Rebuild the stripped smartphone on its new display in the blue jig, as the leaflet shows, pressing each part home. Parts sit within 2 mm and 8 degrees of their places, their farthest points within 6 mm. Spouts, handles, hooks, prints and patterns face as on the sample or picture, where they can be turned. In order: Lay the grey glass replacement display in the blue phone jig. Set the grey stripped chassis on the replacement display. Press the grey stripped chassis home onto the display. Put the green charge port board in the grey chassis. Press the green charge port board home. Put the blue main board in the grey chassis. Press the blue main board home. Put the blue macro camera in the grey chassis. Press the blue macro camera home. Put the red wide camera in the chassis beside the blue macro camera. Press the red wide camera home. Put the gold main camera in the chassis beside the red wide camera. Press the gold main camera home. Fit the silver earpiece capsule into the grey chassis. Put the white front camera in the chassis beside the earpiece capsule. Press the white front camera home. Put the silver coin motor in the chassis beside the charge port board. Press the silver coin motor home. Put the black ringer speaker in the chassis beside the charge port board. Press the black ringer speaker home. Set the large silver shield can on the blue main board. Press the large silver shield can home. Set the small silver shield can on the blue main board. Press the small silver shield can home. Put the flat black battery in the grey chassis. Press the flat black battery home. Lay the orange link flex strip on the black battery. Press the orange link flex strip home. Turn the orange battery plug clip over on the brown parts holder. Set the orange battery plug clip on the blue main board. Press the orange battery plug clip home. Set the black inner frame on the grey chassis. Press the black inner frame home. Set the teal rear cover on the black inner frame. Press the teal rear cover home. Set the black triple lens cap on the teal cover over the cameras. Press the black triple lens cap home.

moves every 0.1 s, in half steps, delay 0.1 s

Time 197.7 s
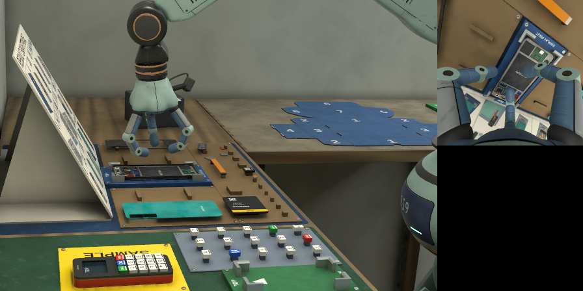C516 R478599590510599509524507403042t500470633i525515633m475514633e543492583

R604502488493498504500t500503500i489494500m511494500
R602502489495498503500t500505500i495498500m504498500
R602502489495498503500t500508500i495497500m504498500
R601502487493498504500t500503499i496498498m504498498
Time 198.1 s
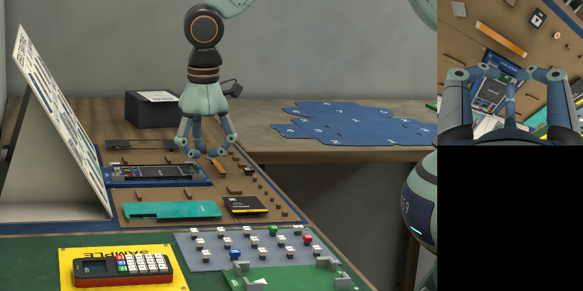C516 R503600586504600505525504403023t500477633i515509633m484509633e560473582

R598502489493498504500t500511493i485491488m516491488
R584502491495498503500t500504500i499499500m502499500
R559508493497498502500t500503502
R537516495t500501504
